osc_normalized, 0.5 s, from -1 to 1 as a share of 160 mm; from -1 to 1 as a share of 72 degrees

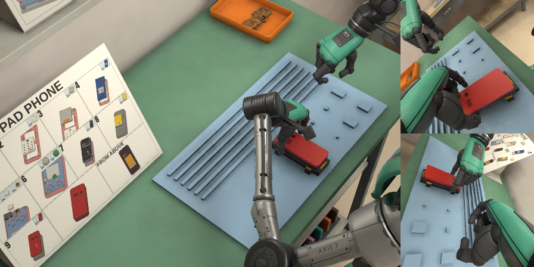R 405 -166 90, 0 0 -100, 43 90 0, 17, tips 17 24 106, 17 70 108, 6 43 74, -10 40 66, -22 39 60. L 393 13 45, -3 -1 -100, 0 100 -1, 42, tips 15 -8 124, 15 -85 125, 7 -43 74, -10 -40 65, -21 -39 59. Base. Camera -29 835 1180, 41 -48 -78, -77 -64 -1

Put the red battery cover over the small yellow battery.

[0.000, 0.000, 0.000, 0.000, 0.000, 0.000, 0.63, 0.000, 0.000, 0.000, 0.000, 0.000, 0.000, 0.000, 0.000, 0.000, 0.000, 0.000, 0.000, 0.000, 0.000, 0.000, -0.038, 0.003, 0.088, 0.004, -0.005, 0.000, 0.54, 0.000, -0.087, 0.000, 0.001, 0.094, 0.000, 0.000, 0.000, 0.000, 0.000, 0.000, 0.000, 0.000, 0.000, 0.000, 0.000, 0.000, 0.000]
